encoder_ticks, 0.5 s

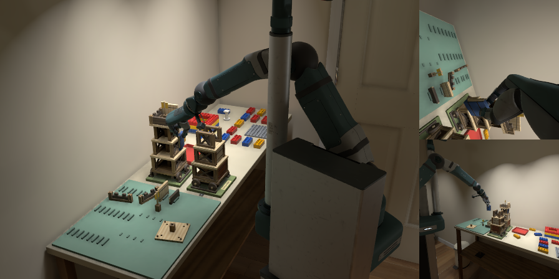R joints -97 29 93 13 -39, -11 655 275, 35 29 -89, -61 79 2, 0, tips 16 35 124, 16 55 126, 6 45 63. Torso joints 676. Base. Camera -830 -475 931, 58 69 -44, 75 -66 -3
944,2373,3108,2190,1602,0,16,35,124,16,55,126,6,45,63,676,0,0,2048

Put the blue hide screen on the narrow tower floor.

1042,2307,3099,2263,1594,0,17,45,121,18,46,123,6,45,63,676,0,0,2048
